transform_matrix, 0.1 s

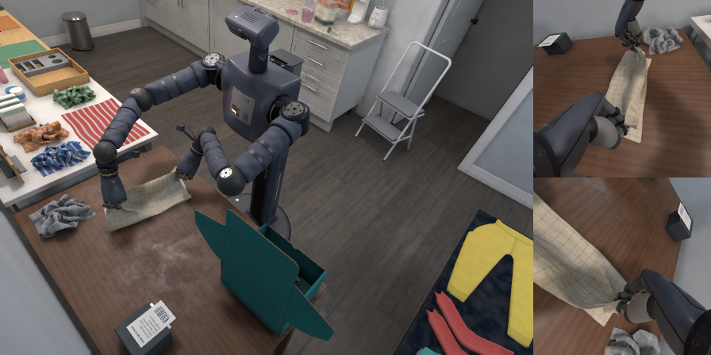R 643 -108 80, 13 -38 -92, 14 92 -36, 0, tips 14 42 123, 22 50 126, 6 52 125, -12 47 122, -27 49 110. L 371 -90 77, 4 -43 -90, -89 -42 17, 0, tips 15 -43 121, 21 -48 125, 5 -41 122, -12 -47 122, -28 -49 109. Base. Camera 868 768 1057, -55 -44 -71, -70 71 11
right matrix: -0.981 0.137 0.134 0.643 0.077 0.923 -0.378 -0.108 -0.176 -0.360 -0.916 0.080; gripper: 0.000; thumb: 0.014 0.042 0.123; index: 0.022 0.050 0.126; middle: 0.006 0.052 0.125; ring: -0.012 0.047 0.122; little: -0.027 0.049 0.110
left matrix: 0.455 -0.890 0.036 0.371 -0.795 -0.424 -0.433 -0.090 0.401 0.169 -0.900 0.077; gripper: 0.000; thumb: 0.015 -0.043 0.121; index: 0.021 -0.048 0.125; middle: 0.005 -0.041 0.122; ring: -0.012 -0.047 0.122; little: -0.028 -0.049 0.109
base: 0.000 0.000 0.000

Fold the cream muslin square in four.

right matrix: -0.981 0.137 0.134 0.642 0.075 0.917 -0.392 -0.113 -0.177 -0.375 -0.910 0.079; thumb: 0.021 0.080 0.100; index: 0.018 0.026 0.113; middle: 0.005 0.039 0.119
left matrix: 0.449 -0.893 0.032 0.370 -0.792 -0.414 -0.448 -0.093 0.414 0.175 -0.893 0.075; thumb: 0.021 -0.072 0.103; index: 0.018 -0.024 0.112; middle: 0.005 -0.035 0.119; ring: -0.012 -0.048 0.122; little: -0.027 -0.049 0.109
